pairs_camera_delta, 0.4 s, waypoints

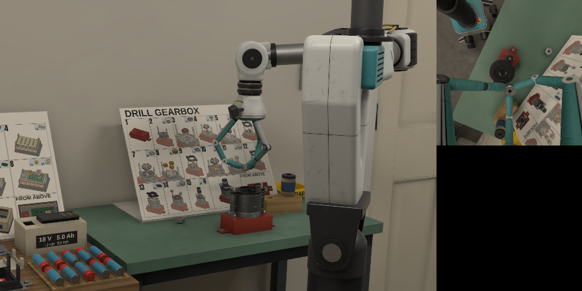R 67 77 1724, -4 98 17, -52 -17 84, 18, tips 0 -14 166, 14 8 166, -14 8 166. Base. Camera 500, 4 -98 -18

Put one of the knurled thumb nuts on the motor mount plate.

position x=+36 y=-9 z=+11 rotation rx=+1.2 ry=-27.0 rz=-5.0 grip=-15 thumb thumb_x=+0 thumb_y=+5 thumb_z=-2 index index_x=-7 index_y=-4 index_z=-4 middle middle_x=+7 middle_y=-3 middle_z=-3 | base forward=+0 left=+0 turn_left=+0.0
